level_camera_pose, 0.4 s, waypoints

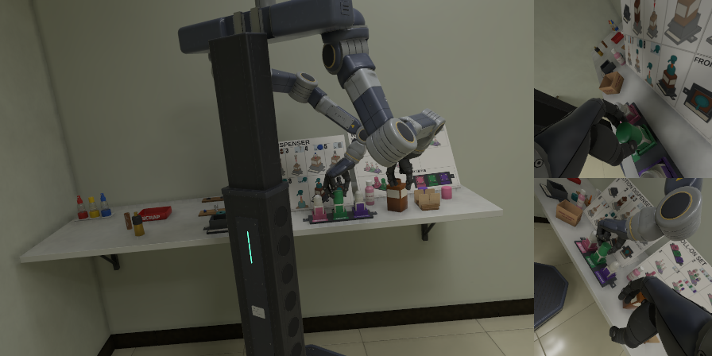R 401 391 1304, 0 100 0, -42 0 91, 49, tips 15 15 124, 24 79 126, 7 79 125, -10 40 66, -22 39 59. L 210 441 1433, 0 100 -1, 100 0 -9, 28, tips 22 -25 124, 23 -69 125, 5 -66 124, -10 -43 56, -22 -42 51. Base. Camera 532, -3 24 97, 99 12 0
R600598576500600500458500591049t500500500i500500500m500500500r500500500l500500500 L553610608500600499600500491028t500500500i500500500m500500500r500500500l500500500 B500500500

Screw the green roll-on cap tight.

R600598577500600501462500593055t500497500i500504500m500503500 L553611609501600500600499490030t500502500i500498500m500498500
